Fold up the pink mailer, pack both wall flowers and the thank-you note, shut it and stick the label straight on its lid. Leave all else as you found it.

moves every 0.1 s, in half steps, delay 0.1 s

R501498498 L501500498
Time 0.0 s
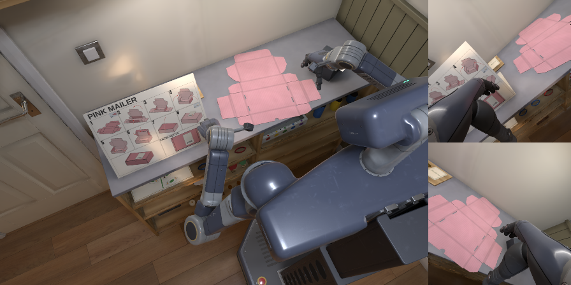C561 R587721440500600500469500595096t515488623i521606624m504606625r487607622l472604602e662709402 L495739384500600500531500405096t515512623i521394624m504394625r487393622l472396602e483739304

B502496502
B508485507
B516472514
B523461519
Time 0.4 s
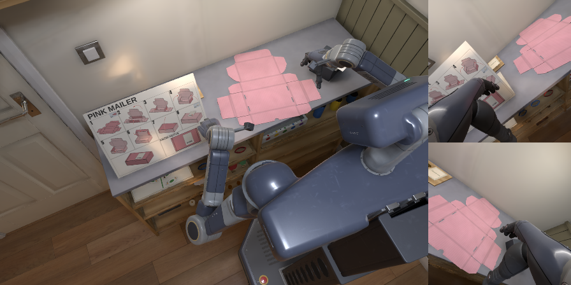C561 R587720442500600500467500594096t515488623i521606624m504606625r487607622l472604602e664709405 L496739385501600500533500406096t515512623i521394624m504394625r487393622l472396602e486739305

B526455522
B527454522
B524459520
L496498491 B518468516
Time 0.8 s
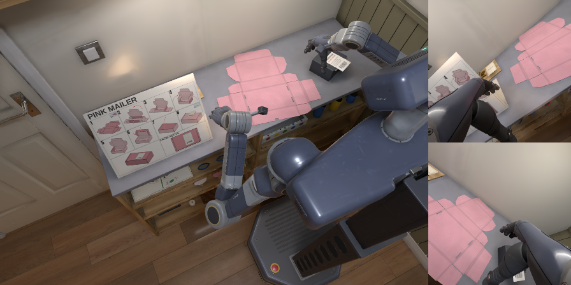C561 R594722459499600499462500593096t515488623i521606624m504606625r487607622l472604602e671709426 L506739397500600499538500408096t515512623i521394624m504394625r487393622l472396602e500739315

B511481510
hold
hold
hold
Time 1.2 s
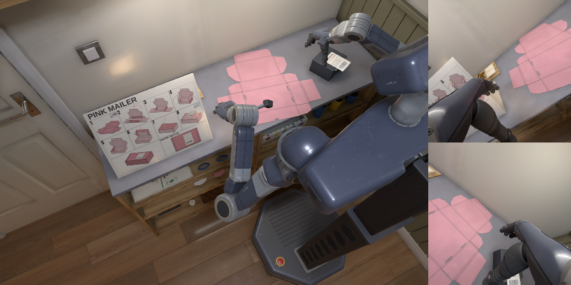C561 R596721467499600499459500591096t515488623i521606624m504606625r487607622l472604602e674708437 L510739402500600500541500409096t515512623i521394624m504394625r487393622l472396602e507739320

R501500498
hold
hold
hold
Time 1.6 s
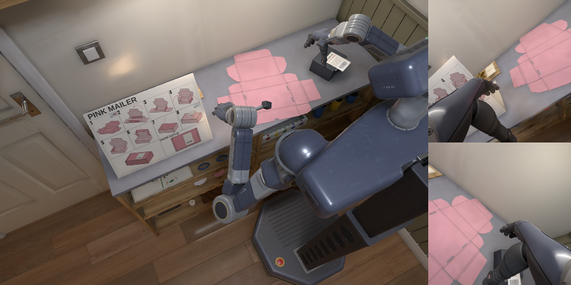C561 R595721466500600500459500591096t515488623i521606624m504606625r487607622l472604602e674709436 L509739402500600500541500409096t515512623i521394624m504394625r487393622l472396602e506739320

hold
hold
hold
R501502498 L501502498
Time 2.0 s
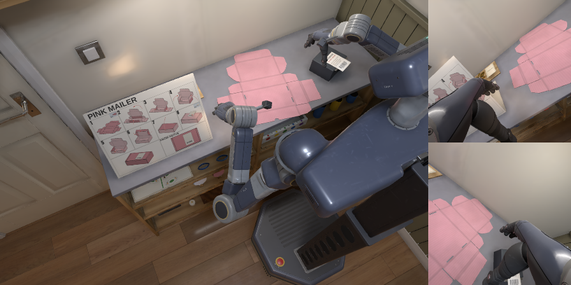C561 R595721466500600500459500591096t515488623i521606624m504606625r487607622l472604602e675709437 L509739402500600500541500409096t515512623i521394624m504394625r487393622l472396602e507739321

R501514498e500514500 L503514499e499514502
R501528498e499530502 L501528498e496530503
R501536498e499538502 L501536498e496536503
R501530498e499532502 L501530498e496530503
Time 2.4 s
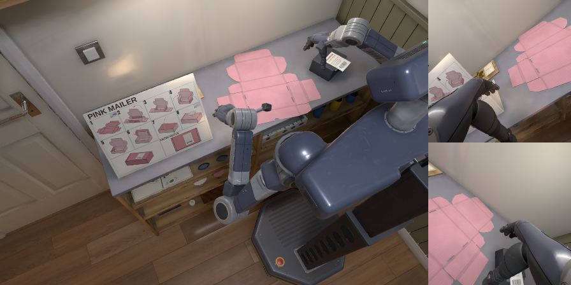C561 R595726466500600500459500591096t515488623i521606624m504606625r487607622l472604602e675712436 L510744402500600500541500409096t515512623i521394624m504394625r487393622l472396602e507743320

R501516498e499518502 L501516498e498518503
hold
hold
hold
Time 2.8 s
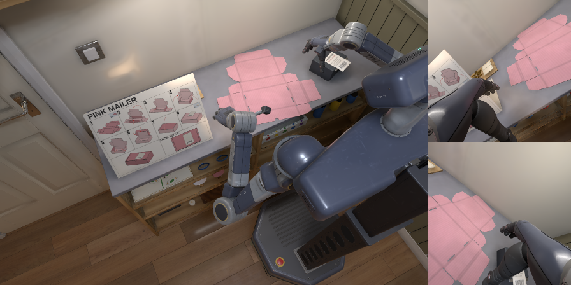C561 R595729466500600500459500591096t515488623i521606624m504606625r487607622l472604602e674716437 L510747402500600500541500409096t515512623i521394624m504394625r487393622l472396602e506747321

hold
Lt501498501r500503500l500502501
Lt499487502r500511502l500512506
Lt498477503r499517503l497515507
Lt498463502r497517502l496515506
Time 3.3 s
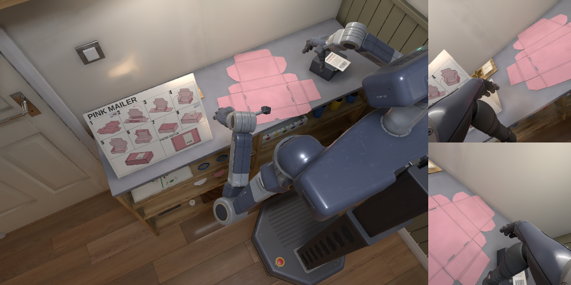C561 R595729466500600500459500591096t515488623i521606624m504606625r487607622l472604602e675716437 L510747402500600500541500409096t515505625i521394624m504394625r487400623l472402606e506747321

Lt501465499r497517501l497516505
Lr499517499l498516503
Lr501517498l500516502
Lr502516497l503515501
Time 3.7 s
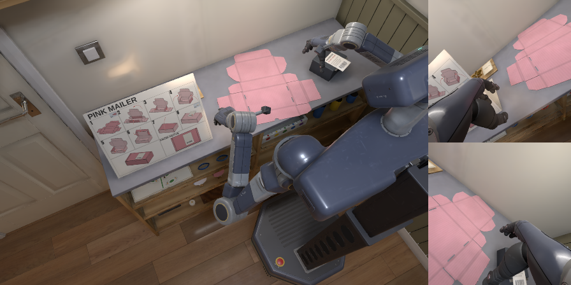C561 R595729466500600500459500591096t515488623i521606624m504606625r487607622l472604602e675716437 L510747402500600500541500409060t515469625i521394624m504394625r485419624l468420612e507747321

Lr502516496l505514499
Lr502515495l505514498
Lr502515494l505514497
Lr502514493l505513496
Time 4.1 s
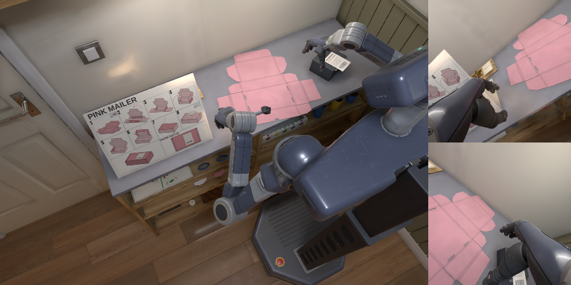C561 R595729466500600500459500591096t515488623i521606624m504606625r487607622l472604602e675716437 L510747402500600500541500409056t515466624i521394624m504394625r487442619l473441611e507747321

Lr502513492l505513495
Lr501513491l505512494
Lr501512490l505512493
L502498497r501511490l505511492
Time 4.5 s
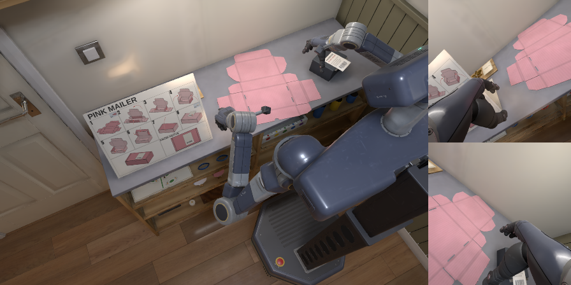C561 R595729466500600500459500591096t515488623i521606624m504606625r487607622l472604602e675716437 L510747402500600500541500409056t515465624i521394624m504394625r490459609l479457605e507747321

Lr501510489l504509493
Lr502509489l504506494
Lr501508488l503504495
Lr501507488l503502496
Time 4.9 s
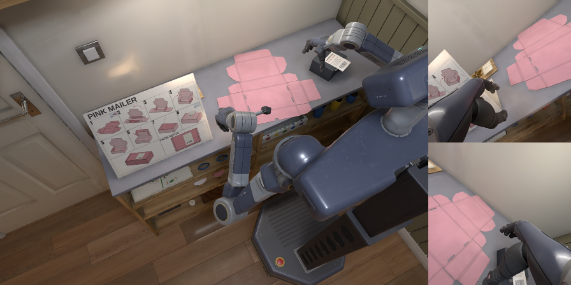C561 R595729466500600500459500591096t515488623i521606624m504606625r487607622l472604602e675716437 L510747401500600500541500409056t515466624i521394624m504394625r491471596l481468596e507747321

Rt507512501i501509496m500486500r500491501l500490505 Lr501505490l503501496
Rt506520503i502507497m500483501r499483503l497487506 Lr500503491l503501496
Rt504536503i503507497m499485502r497483503l496485507 Lr500501493l503501496
Rt501538499i502507497m499483499r497483501l497484505 Lr500500494l503501496
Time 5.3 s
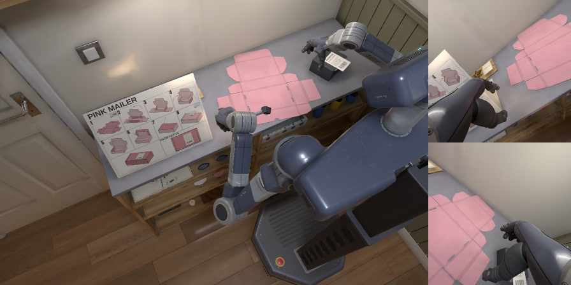C561 R595729466500600500459500591084t520502625i522610623m504593626r487595624l470594607e675716437 L510747401500600500541500409056t515466624i521394624m504394625r492476584l482471591e507747321

Rt502541492m500483498r498483500l498484504 Lr500499495l503500496
Rt504539486i501507496m501483497r500483499l499484503 Lr500499495l503500496
Rt505536480i501507496m501484495r502484498l502485501 Lr500499495l503500496
Rt505531476i501507496m501485494r502484496l504486500 Lr499499495l503500496
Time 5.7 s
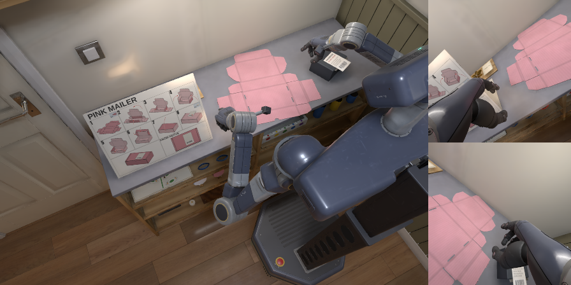C561 R595729466500600500459500591029t523551617i524616620m504573624r485574624l467575612e675716437 L510747401500600500541500409056t515466624i521394624m504394625r492475577l482473586e507747321

Rt504526474m501485494r502484495l505486499 Lr499498495l502500496
Rt503517481i500506496m501486493r502485494l505486498 Lr499498496l502500496
Ri500506496m500487492r502486493l505487497 Lr500498496l502500496
Ri500506496m500487491r502486492l506487496 Lr500498496l503500495
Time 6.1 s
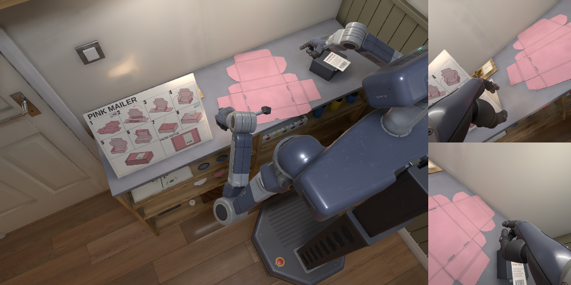C561 R595729466500600500459500591000t528582590i525623616m505554616r487555618l473557611e675716437 L510747401500600500541500409056t515466624i521394624m504394625r492473571l482473581e507747321

Ri501506495m500488490r502487491l505487495 Lr500498496
Rt504499499i501506495m500489490r502488491l505487494 Lr499497496l502499496
Ri501506495m500490489r502489490l504489494 Lr499497496l502499496
R502498497t505500499m500491489r501490489l506492495 Lr499497497l501499496
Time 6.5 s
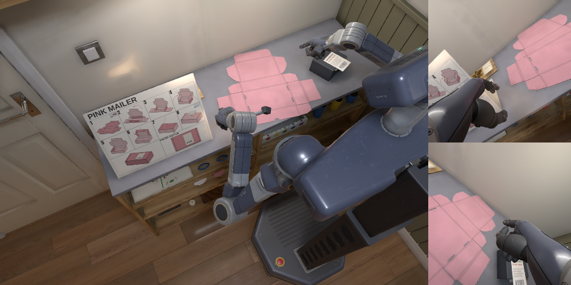C561 R595729466500600500459500591000t531583588i525628612m505539603r490538607l475542606e675716437 L510747401500600500541500409056t515466624i521394624m504394625r491470566l483473576e507747321

Rt505500498i501506495m500492488r501490489l507494495 Lr499497497l501499496
Rt505500498i501506495m500493488r501491488l507496495 Lr499497497l501499496
Rt503499499i500506495m501495489r501492488l506500497 Lr499497497l501499496
Rt496499502i500505495m501498491r501495490l505499497 Lr500497497l501499496
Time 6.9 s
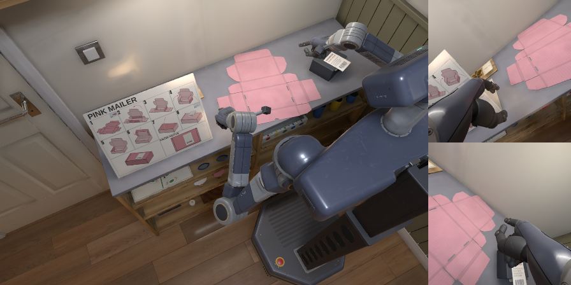C561 R595729466500600500459500591000t537583585i526634607m505529589r491526592l480534600e675716437 L510747401500600500541500409056t515466624i521394624m504394625r490466562l482472571e507747321

R504504497t493500502i500505494m500500493r500498492l505499496 L500502504r500497497l501499496
R514528496495498497500t493501502i501505495m500501495r500500494l504499496 L500514537498504499500l501498496
R524556495490494494500t494501501i501505494m500502495r500501495l504499497 L502528570498510499500l501498496
R527570497487492495500i501505494m500502495r500501495l504499496 L501536588498512499500l501498496
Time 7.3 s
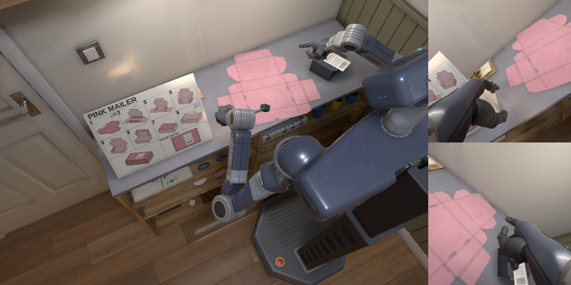C561 R597733465501600497458503591000t531583587i526639603m505529580r492523582l482532596e676718435 L510749407501600499539499408056t515466624i521394624m504394625r491463558l482471566e505746323

R527572497487492495500t498500500i500505494m500502495r500501495l504499496e525532464 L500536590498512499500l500498496e473480556
R528572495488494493500m500502496r500501495e523526467 L501534588498512499500l500498496e474476559
R529570493490494494500i500505494m500502496r500501495l504499496 L501534588498510499500l500498496e482478561
R528568495490494494500i501504494m500503496r500502495l504499496 L500534590498510499500l500498496e487478564
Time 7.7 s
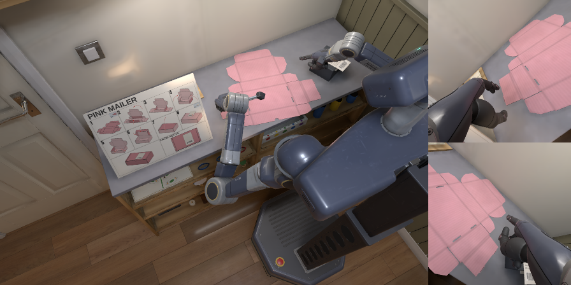C561 R603749465506599488453514587000t528584588i526642599m506532574r492525576l483530592e681725428 L510757427501600496530495405056t515466624i521394624m504394625r491463558l481468561e500742335

R527570497488494493500m500503496r500502495l504499496 L500534590500512500500l500498497e490476566
R527570497488492493500m500503496r499502496l504500496 L500536590500512500500l500497497
R525564496491492492500m500503496r499502496l503500496 L501532583498510499500l500497497
R515538497i500503496m500503497r499502496l503500496 L501518551500506500500l500497497
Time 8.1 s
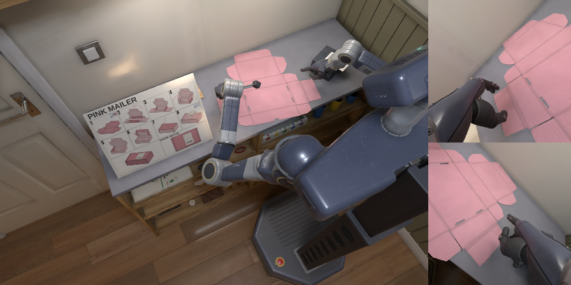C561 R609763464511597480450523584000t528584588i527643597m506535569r492527571l484529589e684731421 L510764444502600493523493403056t515466624i521394624m504394625r491463558l480466558e497737350

R504512497498500499500m500503497r500503496l504499495 L500504516l500497498
R500498496m500503497r500503496l503499495
Ri500502498r499503496l503499495 Ll500499499
Rr499503497l503500495
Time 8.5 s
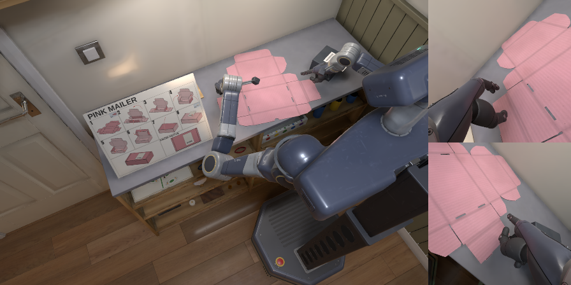C561 R611768464514597478449526582000t528583588i527645596m506539565r492531565l484528585e684732419 L510767451501600493520493402056t515466624i521394624m504394625r491463558l479462555e498735355

Rr499503497l502500495
R500500500i500498502r499503497l502500495
R500498500r499503497l502500495
Rr500503498l501500495
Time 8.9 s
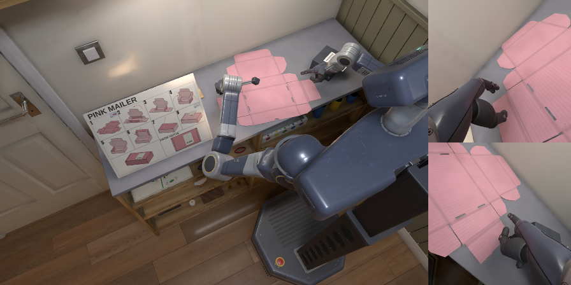C561 R611768464514597478449526582000t528583588i527645595m506540564r491535560l484528580e684732419 L510767451501600493520493402056t515466624i521394624m504394625r491463558l479462554e498735355

Rl501500495
Rl501500495
Rl500500496
R500512500l500500496 L500510500496502500500
R500536504l500501496 L499528506489502499500
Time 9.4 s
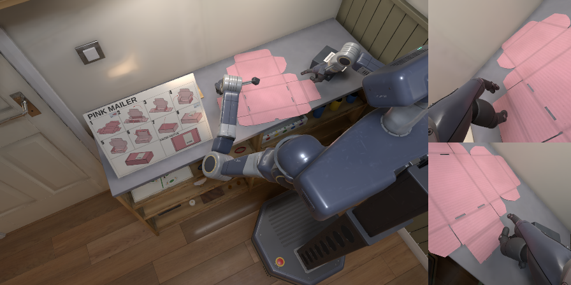C561 R611768464514597478449526582000t528583588i527644597m506540564r491538558l483528573e684732419 L510767451501600493520493402056t515466624i521394624m504394625r491463558l479462554e498735355

R500546504l501501496 L500536509489500496500
R500538500l501501496e500510488 L500532504
R500524491502498501500l500501496 L501520487
R498508483502496501500l500502496 L504508465499496502500
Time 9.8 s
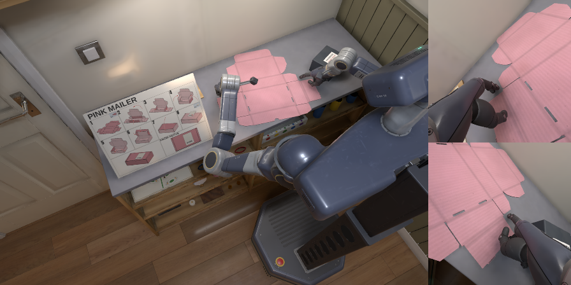C561 R610775465514596478449526582000t528583588i527644597m506540564r491538558l483528569e684735416 L510773452503599487520486403056t515466624i521394624m504394625r491463558l479462554e499735358

R497504477500494500500i501498503l500502497 L504508452497492501500
R495502476499492497500i502495506l500502497 L502506451498492499500m499508502e500518463
R495500476499492497500i502492508l500502497 L503506449497492498500m499511503
R495500476497492498500i504493507l500502496 L503506449497492498500i500502500m499514503
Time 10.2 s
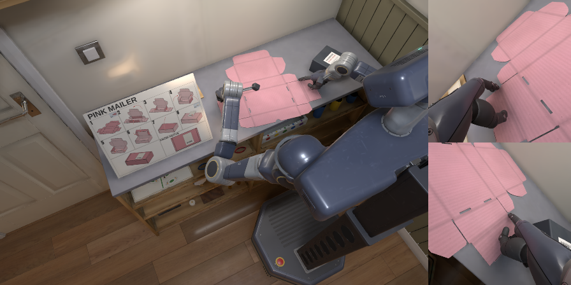C561 R610777462513597480447524581000t528583588i526646594m506540564r491538558l482530565e685736414 L510774446503599488523488403059t515466624i521394624m504389624r491463558l479462554e500739350

R495502476497492498500i504493507 L504506447496492500500i500502501m499514503
R496504475497490498500i504493507l500502497 L504506447494492499500m500514502
R496504475497490498500i504493507l500502497 L503508449495492497500m500510501
R496504475497490498500i503494507l500502497 L503508449495492497500i500499500m501504500
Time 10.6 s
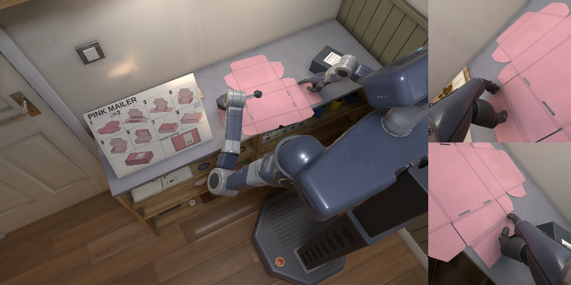C561 R609777458514597481442524578000t528583588i527643597m506540564r491538558l481532561e685737413 L511773436503599489528489405054t515466624i521395624m503397626r491463558l479462554e502743342

R494504474497492498500i502494507l500502497 L504508447494492499500m501497500e515514465
R494504474497492498500i501496506l499503497 L504508447494492499500m501491499e515512465
R494504474496490495500i500496505 L504508447495492497500m500489498e520516465
R496504475496490495500i501497503l499503498 L503508449495492497500m499493499e524518465
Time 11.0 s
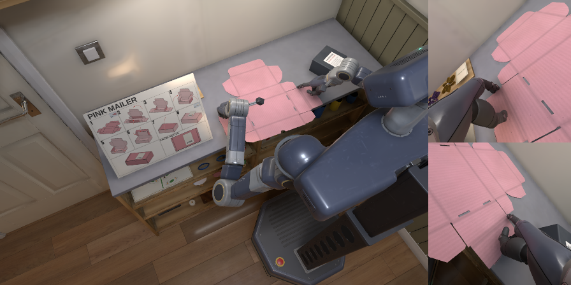C561 R608777454515597482438523575000t528583588i527643598m506540564r491538558l480535557e686738410 L512774426504599489533488406055t515466624i521395624m505395625r491463558l479462554e506747333

R494504474496490495500i502503496 L503506449496492500500i500499500m497502501e526516466
R494504474495490497500i504504494l500501499 L503506449496492500500m496512503
R496504479497492498500i505504494 L502504460495494497500i499502501
Ri507504494 L503504479495496497500i499504501
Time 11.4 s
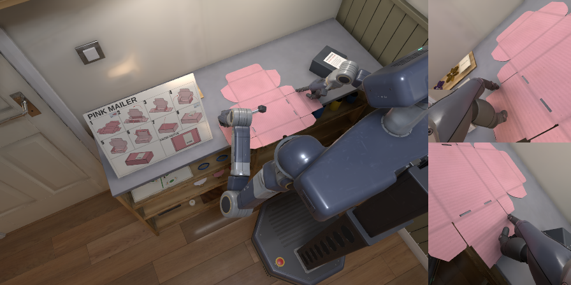C561 R607777449516597483434524571000t528583588i525644596m506540564r491538558l479538555e687738410 L513774416504599489539489408062t515466624i521392623m504384623r491463558l479462554e513751325

Ri506504494 Li499505502
Ri505504494 Li500504501
Ri502503494 Li502500500
R499496497i498502497 L503504495i504497499
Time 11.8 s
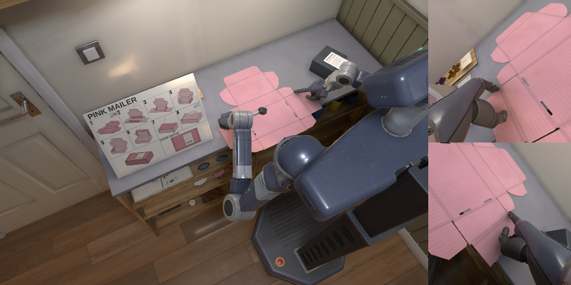C561 R607778448517597482433525570000t528583588i530649589m506540564r491538558l479538554e687738410 L513774413505599489541488409057t515466624i519397625m502390625r491463558l479462554e514752324

R503478506500494500500i495501499 L512486500497500498500i505495499
R505458519502490501500i493500500 L527466506498500499500i504498499
R508462530506482506500i497496505e515474518 L554468510502500501500i500499499
R510478535508474509500i500495507e520476505 L582484509505500503500i497500500
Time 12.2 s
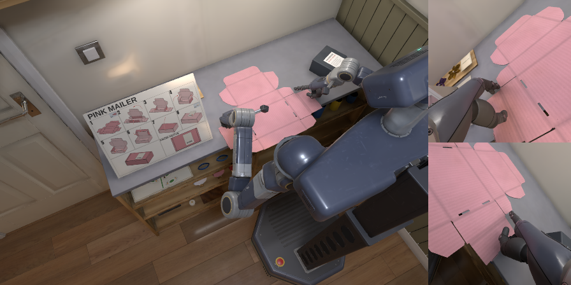C561 R607774449518597483431525568000t528583588i527650587m506540564r491538558l479538554e687736412 L514772413505599488541487410056t515466624i524393624m501395626r491463558l479462554e512751327

R511488538508470511500i502495507 L595496507507500504500
R508490539508468514500 L595498507508500502500i498497499e523510529
R503492539508468514500i501498503 L595498507508500502500e519510536
R501494539507468513500 L592500508507500504500e520508541
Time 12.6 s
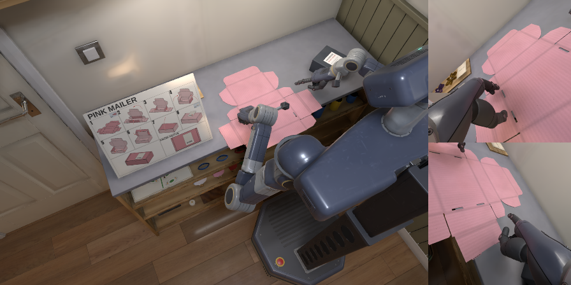C561 R609770458512599492415514551000t528583588i526645596m506540564r491538558l479538554e691732413 L534768416503600493541493409055t515466624i521394624m501396626r491463558l479462554e516753333

R498496540506468515500 L592500508508500502500e521504544
R495496538506468515500i500500499 L592504508508500502500e521502549
R490498538503468515500 L579516510
R487500539503468515500i500500499 L563528515502500501500
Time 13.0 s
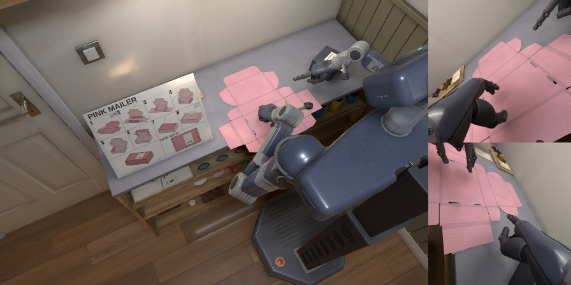C561 R608769467504600498405505532000t528583588i527644597m506540564r491538558l479538554e691730415 L552768418501600498541498409055t515466624i521394624m501396626r491463558l479462554e520754342

R484500537503470515500 L538532510
R480502535500470516500i500500501 L514528503504500500500
R478502536498468515500 L502520497515500506500
R476502535498468515500 L501514489525500512500e498506455
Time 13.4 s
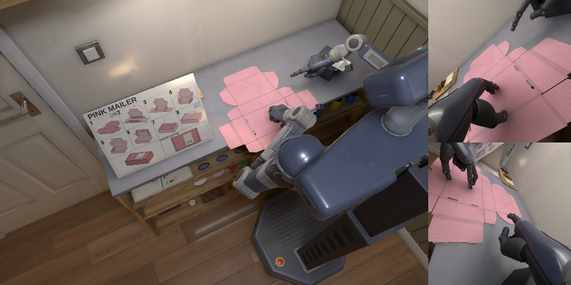C561 R604769477491600498401491506000t528583588i527644596m506540564r491538558l479538554e685729422 L564774421499600501542501409056t515466624i521394624m501397626r491463558l479462554e524755346

R473502535498468515500i500499500 L503514490532500513500t500498499e478498462
R471504534497470514500i500501499 L502514492533500514500t500497498
R479502520498482508500i500500499 L501516494532500516500t500499498
R490502506500494504500 L499516493534500517500t501498498
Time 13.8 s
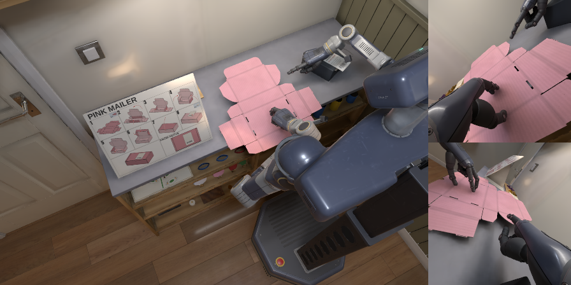C561 R598770484481598493404480483000t528583588i527644597m506540564r491538558l479538554e673726432 L565775420490597523540526412055t515465623i521394624m501395626r491463558l479462554e520755339

R484510496497496505500i500499501 L499516493534500517500t502495497
R466520488492494509500 L499514497531500515500
R448518482490492510500 L498510499520500509500
R444510477487490511500e458500513
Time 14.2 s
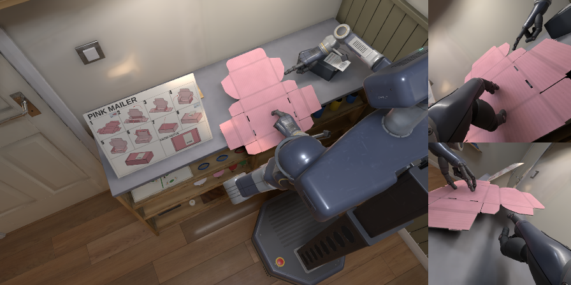C561 R595771484477597490405476479000t528583588i527644596m506540564r491538558l479538554e668726434 L565777420480587544536549421055t514464621i521394624m501395626r491463558l479462554e514752341

R448502471486490513500e464498512
R454498467486492513500
R472498477489494508500 L493504505489500496500t500502504
R490498490i500500499 L494502506475500491500t500502505
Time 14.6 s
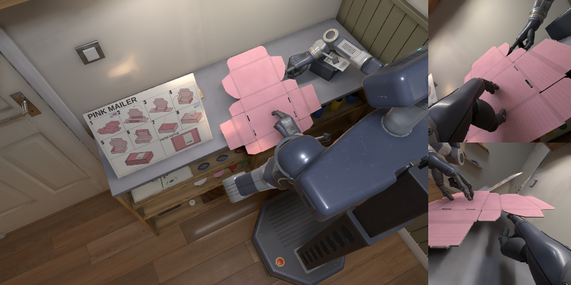C561 R582773478469592477410464475000t528583588i527643597m506540564r491538558l479538554e659727436 L565777420478584550535555424052t516462620i521394624m501395626r491463558l479462554e514751342

R498496495497498501500 L493502508468500487500t501502505
R501498494494498499500i500502497 L492508509467500486500t500506504
R501496494492498498500i501504495 L491510508467500486500t500509503
R500496491493496501500i502505494 L492512507465500485500t499511501
